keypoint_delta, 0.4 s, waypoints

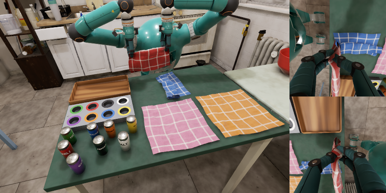R -93 316 788, -1 100 0, -21 0 98, 0, tips 0 -5 146, 12 5 148, -12 3 145. L 101 315 821, 0 100 0, 21 0 -98, 0, tips 0 -6 141, 12 -17 145, -12 -17 144. Base. Camera 480, -4 61 79, 100 6 0

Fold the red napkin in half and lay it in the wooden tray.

R500500502500499497500500497t500531478i500474485m500477487 L500500500500500500500500500t500481486i500520491m500517493 B501434500
